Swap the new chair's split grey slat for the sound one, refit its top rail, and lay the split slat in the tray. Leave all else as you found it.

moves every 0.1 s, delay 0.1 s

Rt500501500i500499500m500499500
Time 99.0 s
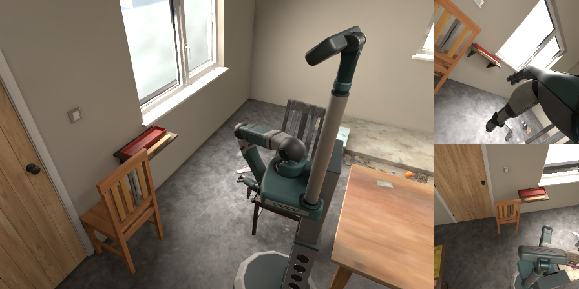C535 R536795547470588537453453575096t515488623i521606624m504606625e533698560

R495497498500498500500t500505501i500495501m500495500
R488493495501495500500t500504501i500493501
R480488492501491500500t500506501i500494501m500495500
R472484489502488501500m500495500
R463479485502485501500t500507501i500497500m500499500
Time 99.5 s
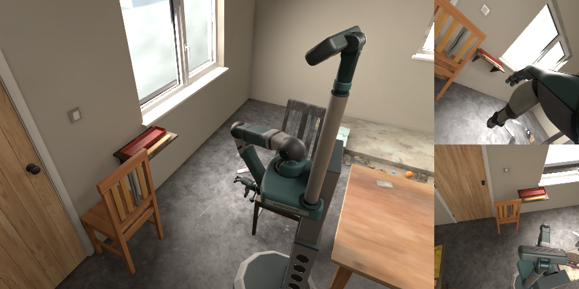C535 R530791545467588535446452569090t515494624i521598626m504601625e528695557

R456475482502483502500t500514502i500491501m500496500
R451471479502482502500t500505501i500498500m500498500
R449469476502482503500t500496499i500503499
R449468474502483503500i500505499
R449467473503483504500
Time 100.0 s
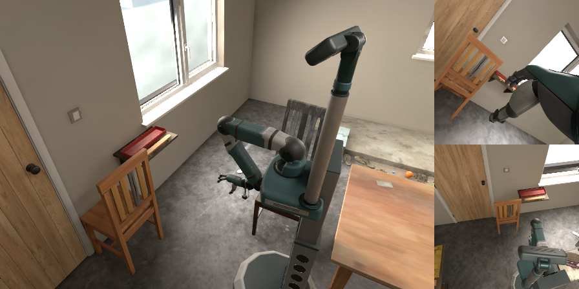C535 R506776534454585526430447548081t515500625i521595625m504597625e510677539

R451466472503485504500
R452464471502486504500
R454463470502486505500
R456463468502487505500
R458461466502488506500
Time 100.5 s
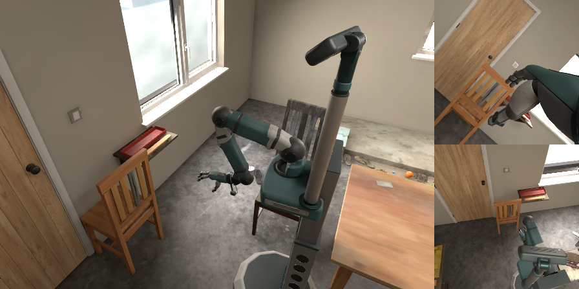C535 R480757518442580517424440525085t515496624i521597625m504597625e504651517

R461460465501488506500
R465459463501489507500
R469457461501489507500
R474455459502489508500
R478454457501489508500
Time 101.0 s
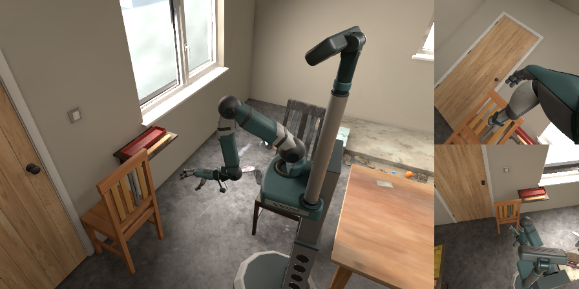C535 R461735499431573506428431508085t515496624i521597625m504597625e511630499

R482454457501489509500
R485454456500490509500
R489453456500490508500
R492452455500490508500
R496452454500490508500
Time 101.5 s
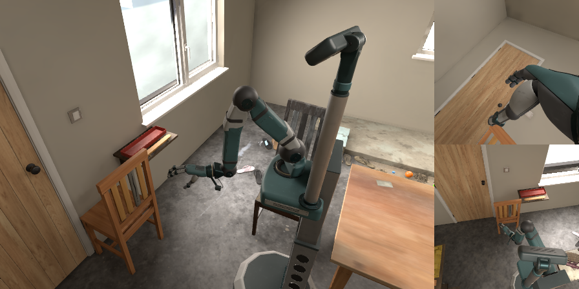C535 R453710476422562493439421494085t515496624i521597625m504597625e525614487

R499452454499490508500
R503452454499490508500
R506452455499490507500
R510453455499490507500
R514453455498490507500
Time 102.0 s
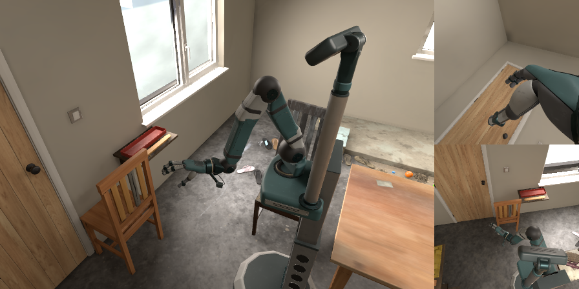C535 R454684452417550478452414485085t515496624i521597625m504597625e544603482

R519454456498489507500
R523455457498489507500
R527455458498489507500
R529456460497489507500
R532457461497489506500
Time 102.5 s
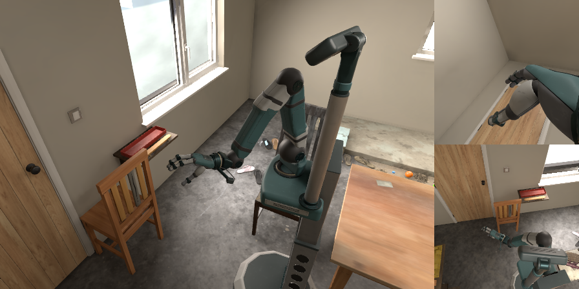C535 R465659430417539460466408481085t515496624i521597625m504597625e564596483

R534458461497488506500
R536459461497488506500
R537460462496488506500
R539460463496488506500
R540460463496488506500
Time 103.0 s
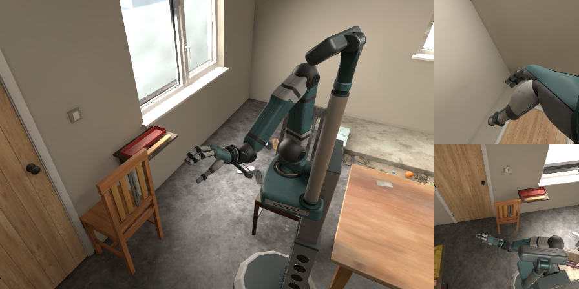C535 R483637410423527442480404481085t515496624i521597625m504597625e580594491

R541461463496487506500
R542462464495487505500
R540464467495488505500
R536469471496489504500
R530474475497491503500
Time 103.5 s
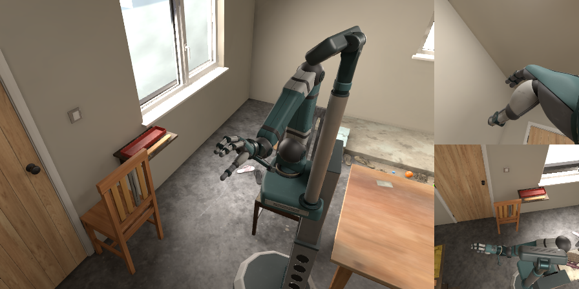C535 R504617392435515425493401485085t515496624i521597625m504597625e586595498

R525479479497493503500
R519485485498494502500
R513490490498496501500
R508495494
hold
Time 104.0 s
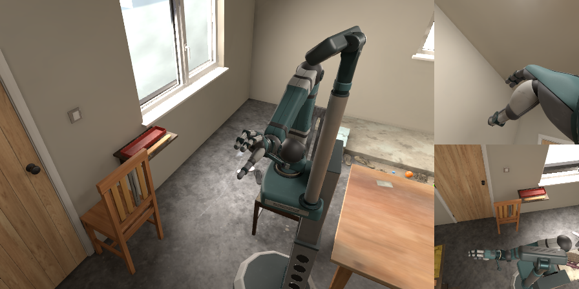C535 R515608384443510419498401489085t515496624i521597625m504597625e586595500

hold
R501500500500500500500
hold
B502500498
B507500494
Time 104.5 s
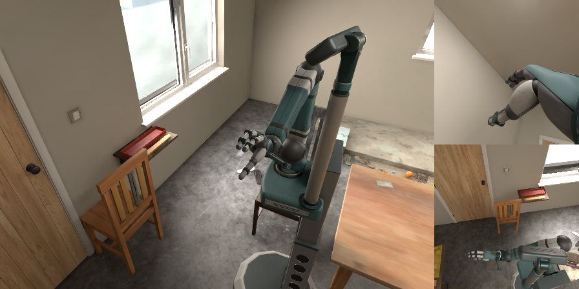C535 R515608384443510418498401489085t515496624i521597625m504597625e586595500

B515500489
B523500483
B531499477
R498500501 B538499471
B545499468
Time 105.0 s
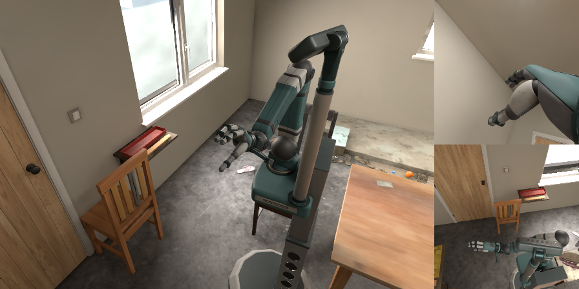C535 R499608393438510422498401489085t515496624i521597625m504597625e579595504

B550498464
B556498458
R499500502 B561497455
B565497453
B568497451
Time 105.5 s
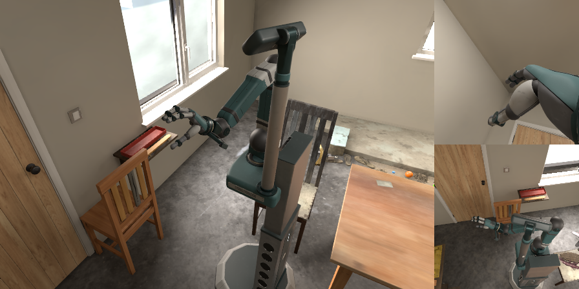C535 R461608422427510432496401490085t515496624i521597625m504597625e557595519

B571497449
R500499501 B573496446
B573496446
B573496447
B573496448
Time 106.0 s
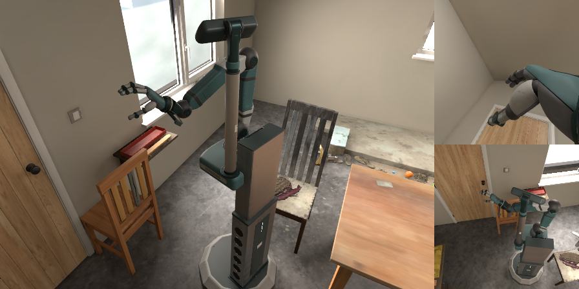C535 R417608468416510447494401491085t515496624i521597625m504597625e531595543

B571496449
B568497451
B565497453
B561497455
B557497458
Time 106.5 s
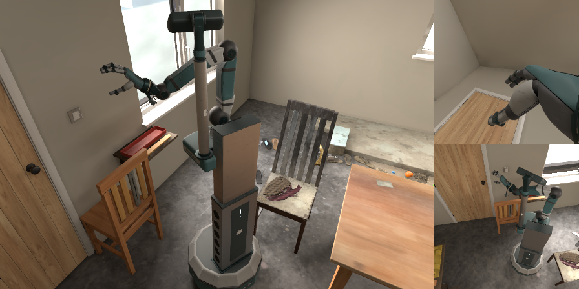C535 R385608518407510464492401492085t515496624i521597625m504597625e511595572

B551498464
B545498468
B539498472
R501500499 B532499478
B525499484
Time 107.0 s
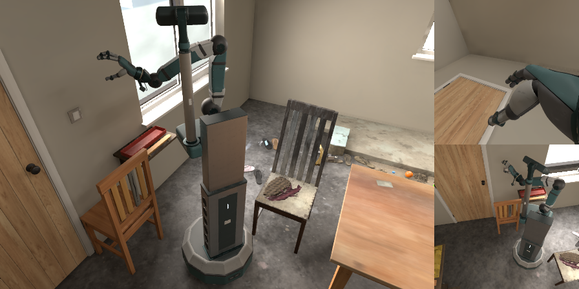C535 R369607556403510476491401493085t515496624i521597625m504597625e500595594

R501500498 B516499488
B508499493
hold
hold
hold
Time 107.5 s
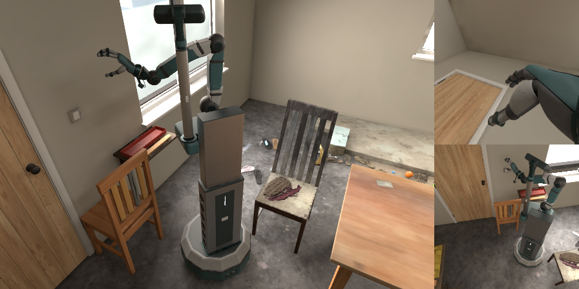C535 R366608564403510478491401493085t515496624i521597625m504597625e497595601

hold
hold
hold
hold
hold
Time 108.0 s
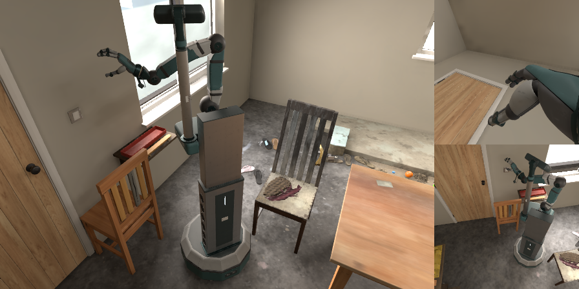C535 R366608564403510479491401493085t515496624i521597625m504597625e497595601

R500502500
R500505500e500505500
R500509500e501510500
R500512500e501514500
R500515500e501516500
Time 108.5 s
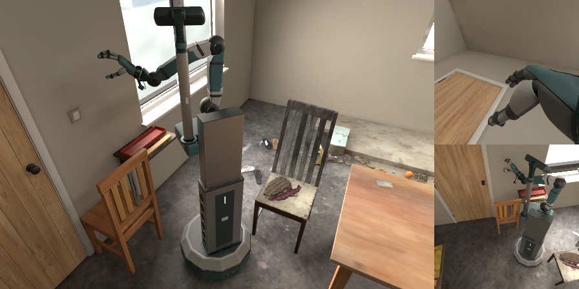C535 R366610565403510479491401493085t515496624i521597625m504597625e497597601

R500519500e500519500
R500522500e499521500
R500525500e498521500
R501526500e498521500
R501524500e499521500
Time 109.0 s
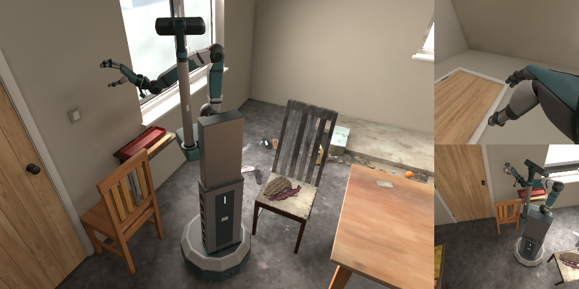C535 R366623565403510479491401493085t515496624i521597625m504597625e496609601

R500521500e500521500
R500520500e500521500
R500521500e500521500
R500521500e500521500
R500520500e501521500
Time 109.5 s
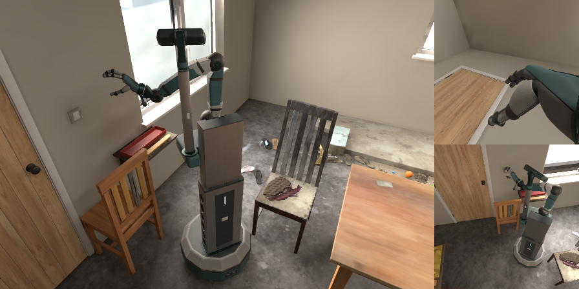C535 R366634565403510479491401493085t515496624i521597625m504597625e496618601

R500521500e500521500
R501521500e501521500
R500520500e501521500
R500521500e500521500
R500521500e500521500
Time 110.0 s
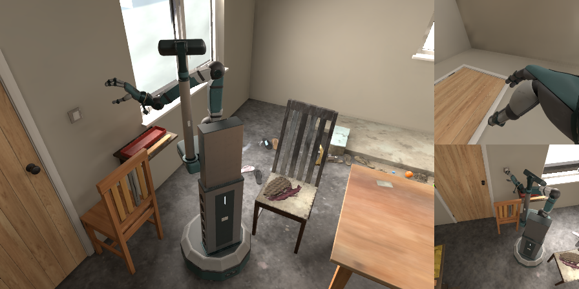C535 R366645565403510479491401493085t515496624i521597625m504597625e496629601

R500520500e501521500
R501521500e500521500
R501521500e500521500
R500521500e500521500
R500520500e500521500
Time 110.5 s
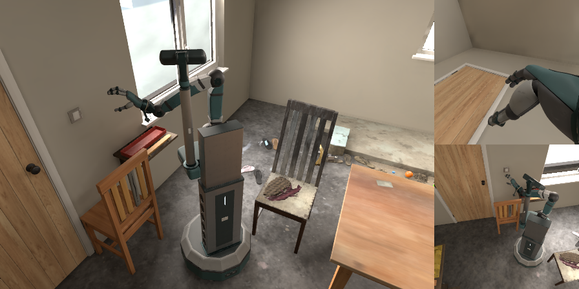C535 R366656564403510479491401493085t515496624i521597625m504597625e496640601

R500520501e500521500
R500521500e500521500
R500522500e500521500
R500521500e500521500
R500520500e500521500
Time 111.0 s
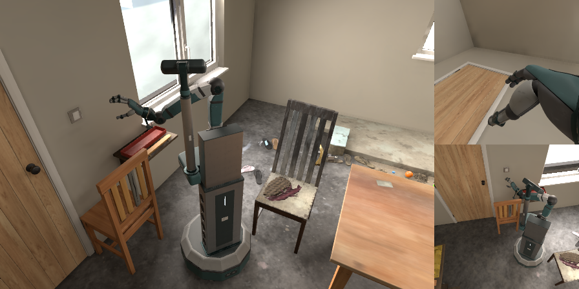C535 R366667565403510479491401493085t515496624i521597625m504597625e496652601

R500521500e500521500
R500521500e500521500
R500521500e500521500
R501519500e501521500
R501520500e501521500
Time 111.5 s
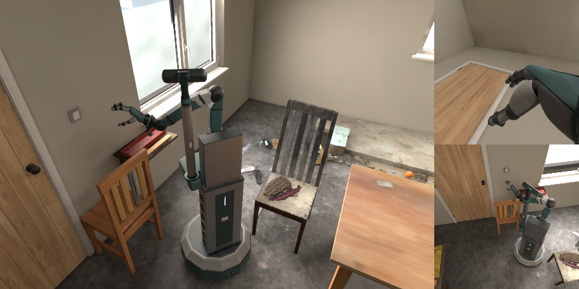C535 R366678565403510479491401493085t515496624i521597625m504597625e496663601

R500520500e500521500
R500522500e499521500
R500521500e500521500
R500521500e500521500
R500519500e501521500
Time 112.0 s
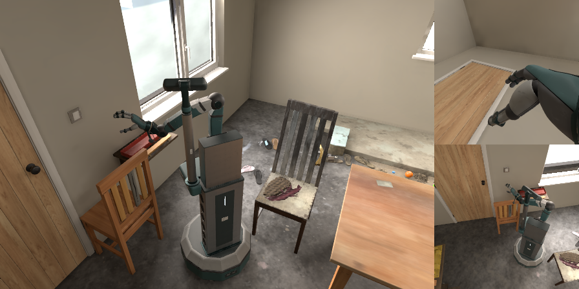C535 R366689565403510479491401493085t515496624i521597625m504597625e496674601

R500516500e502521501
R500512500e503519501
R501509500e502513500
R500505500e500506500
R500502500
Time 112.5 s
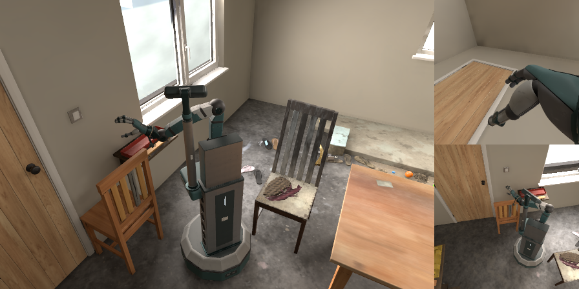C535 R366696564403510479491401493085t515496624i521597625m504597625e497684601

hold
hold
R500501500
R500503500
R500507500e500506500
R500511500e501512500
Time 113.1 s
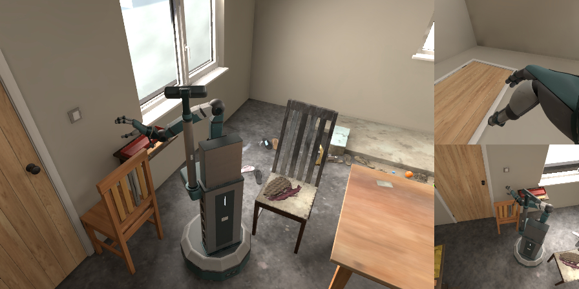C535 R366697564403510479491401493085t515496624i521597625m504597625e497684601

R500514500e501516500
R501516500e501517500
R501520500e500519500
R500523500e499521500
R499527500e497521499
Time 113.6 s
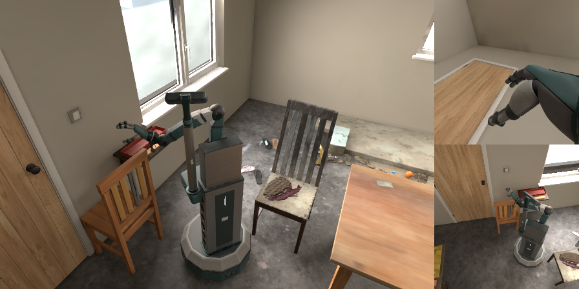C535 R366706564403510479491401493085t515496624i521597625m504597625e497692601

R500525500e498521500
R500523500e499521500
R501521500e500521500
R500521500e500521500
R500521500e500521500
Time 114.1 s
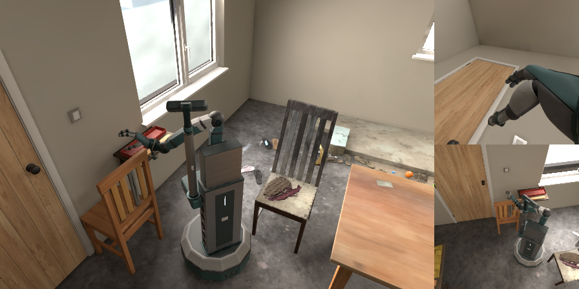C535 R366719564403510479491401493085t515496624i521597625m504597625e496703601

R500520500e501521500
R500520500e501521500
R500521500e500521500
R500521500e500521500
R500521500e501521500
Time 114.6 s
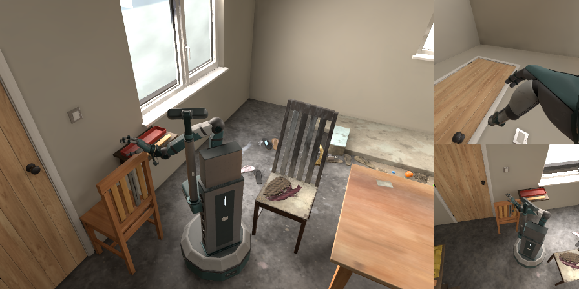C535 R366730564403510479491401493085t515496624i521597625m504597625e496715601

R501521500e500521500
R500522500e500521500
R500521500e500521500
R500520500e501521500
R501521500e500521500
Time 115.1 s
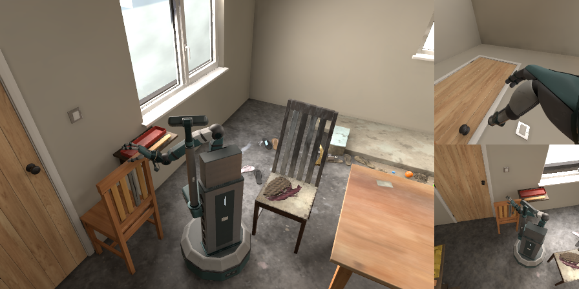C535 R366742564403510479491401493085t515496624i521597625m504597625e496726601

R500521500e500521500
R500520500e500521500
R500520500e500521500
R500521500e500521500
R500521500e500521500
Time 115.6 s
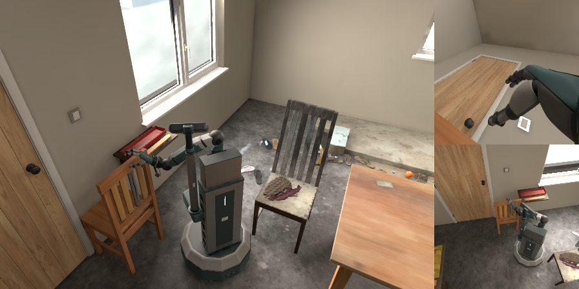C535 R366753564403510479491401493085t515496624i521597625m504597625e496737601

R500521500e500521500
R500521500e500521500
R500522500e500521500
R500521500e500521500
R500520500e501521500
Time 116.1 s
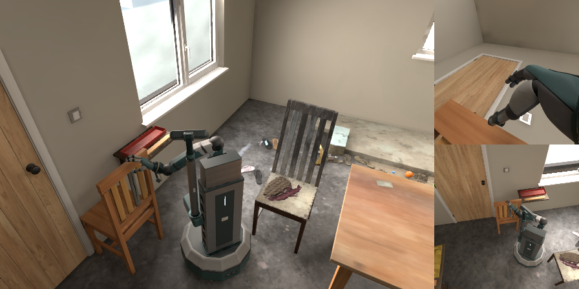C535 R366764564403510479491401493085t515496624i521597625m504597625e496748601

R500520500e501521500
R501521500e501521500
R501522500e500521500
R500521500e500521500
R500520500e500521500
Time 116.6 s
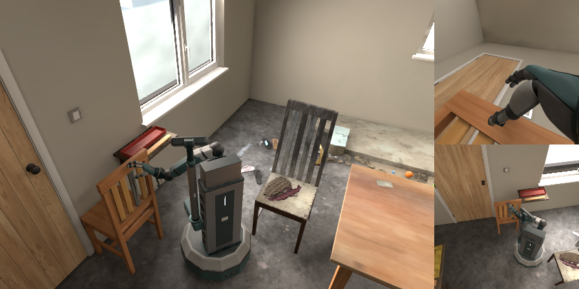C535 R366775564403510479491401493085t515496624i521597625m504597625e496759601

R500520500e500521500
R500518500e501521500
R500515500e503521501
R500511500e502517501
R500507500e501510500
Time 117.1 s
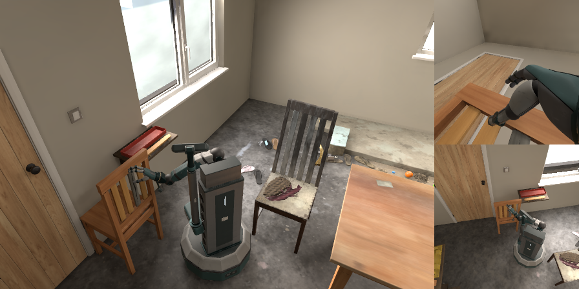C535 R366784564403510479491401493085t515496624i521597625m504597625e497771601

R500504500
hold
hold
hold
R500497508499502502500t500503500i500498500m500499500
R498494516499504505500t500507501i500495501m500498500
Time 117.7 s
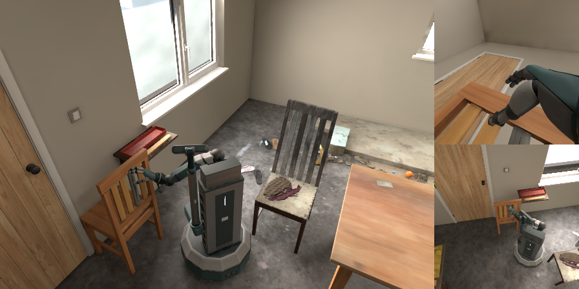C535 R366786564403510479491401493085t515496624i521597625m504597625e497773601

R495494525499506506500t500501500i500499500m500499500
R490496530499507506500
R482497526499507504500
R474499517500505502500
R475500509500503501500
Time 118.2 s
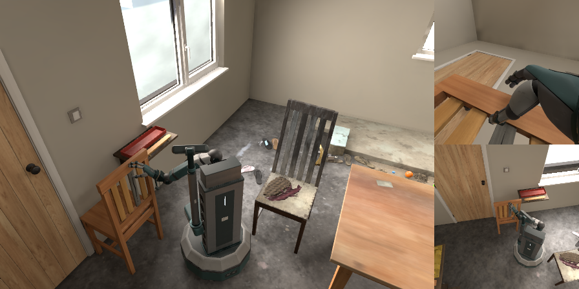C535 R361783576401501488499400495082t515498624i521595625m504596625e492773599

R480501505
R487500502
R492500501
R496500500
R498500500
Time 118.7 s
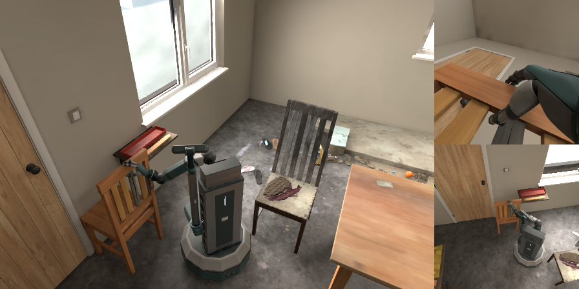C535 R352783578400501491500400495082t515498624i521595625m504596625e483773598

hold
hold
Rt500505500i500494500m500495500
hold
Rt500505500i500495500m500495500
Rt500505500i500499500m500495500
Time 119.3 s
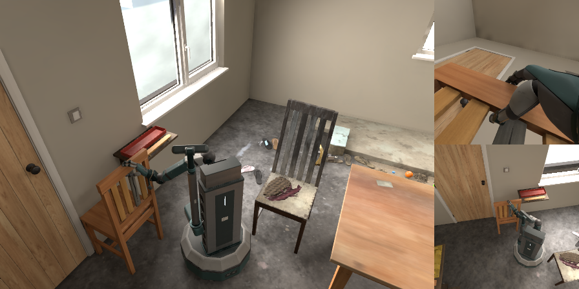C535 R351783578400500491500400495075t515502624i521591625m504592625e482773598

Rt500505500m500495500
Rm500499500
Rt500504500m500501500
Rt500504500
Rt500507500i500494501m500496500
Rt501523498i500483500m500490499
Rt503537493i499472498m500484498
Rt503541490i499471496m500484497
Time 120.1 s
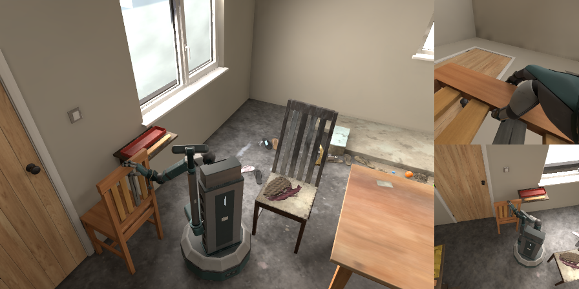C535 R351783578400500491500400496064t515509625i521589626m504589625e482773598

R500499500t503542489i499470496m500483497
R500497500
R500494500
R500492501
R500492501i500473496m501486498
R500492500
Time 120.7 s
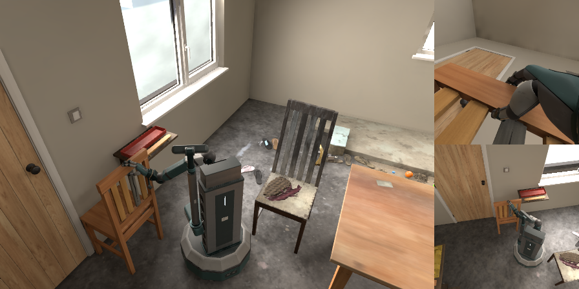C535 R351781578400501491500400495063t515508625i521586626m504586625e483773598

R500492500
R501492500
R501492500i499476497m500488498
R501491500
R501490500
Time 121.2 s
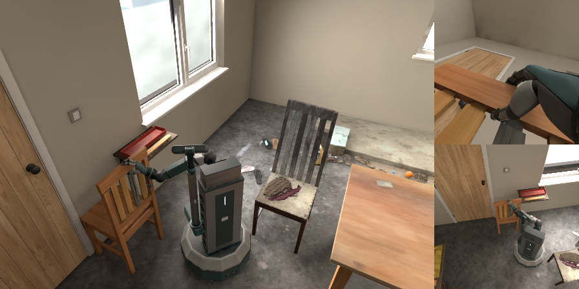C535 R351779578400501491500400496063t515505624i522584625m505584625e484773598

R501499500500500500500i499480497m500492499 B500500500
R502501500500500501500i499478496m500491498
hold
hold
hold
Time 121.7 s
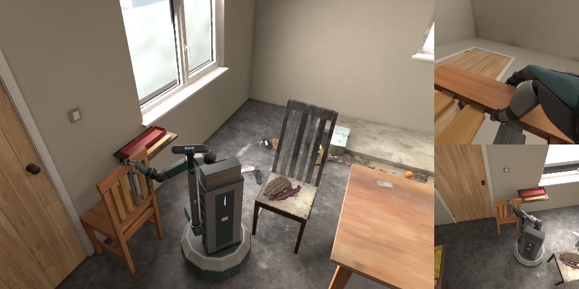C535 R351778578400500491500400496063t515504624i521582625m505583625e484772598

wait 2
R501501500
R501503500
R501505500
R501506500
R501505500
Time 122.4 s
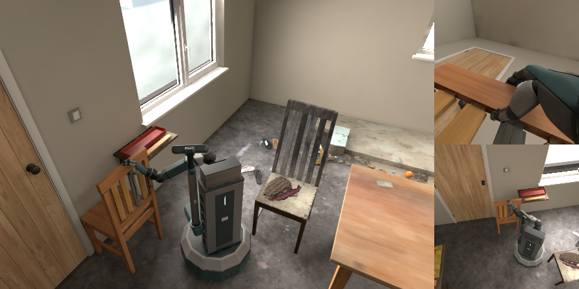C535 R351780579400500491500400496063t515505624i521583625m504583625e483773598

R501503500
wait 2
R501500499t501533495i500482498m500491499
Rt500510500i500495500m500497500
R500501499t500499500i500501500m500501500
R500502498t500497500i500503500m500503500
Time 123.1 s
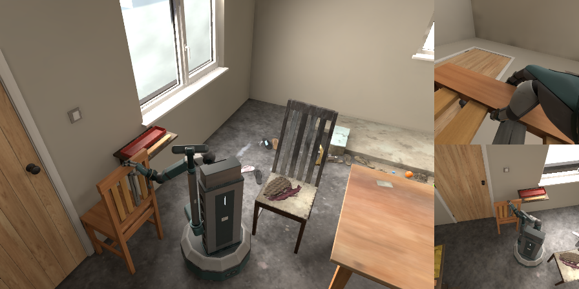C535 R351782579400500491501400496065t516504624i521585625m504584625e482773598

R499503497t500495499i500505500m500505500
R499503497t500488499i500513500m500514500
Rt500493500i500514500m500515500
R500500499500500500500t500498501i500506500m500507500
Ri500497500m500498500
